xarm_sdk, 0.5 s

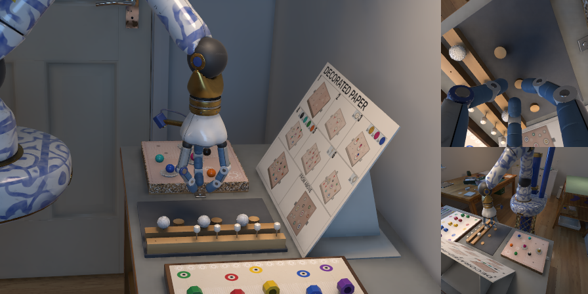R 478 -80 875, -1 0 -100, 86 51 -1, 21, tips 0 -18 147, 16 9 147, -16 9 147. Base. Camera 254 -1365 1474, 18 91 -37, 98 -18 5
arm.set_servo_cartesian([478.3, -80.2, 874.6, -179.6, -0.1, 120.3])
arm.set_gripper_position(124)
arm.move_thumb(0.0, -18.2, 146.6)
arm.move_index(16.1, 9.5, 146.7)
arm.move_middle(-15.7, 9.3, 146.6)
base.move(0.0, 0.0, 0.0)

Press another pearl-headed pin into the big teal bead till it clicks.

arm.set_servo_cartesian([456.9, -177.7, 866.1, -179.9, 0.0, 120.3])
arm.set_gripper_position(125)
arm.move_thumb(0.0, -18.5, 146.8)
arm.move_index(15.7, 9.2, 145.9)
arm.move_middle(-16.0, 9.4, 146.8)
base.move(0.1, 0.0, 0.0)
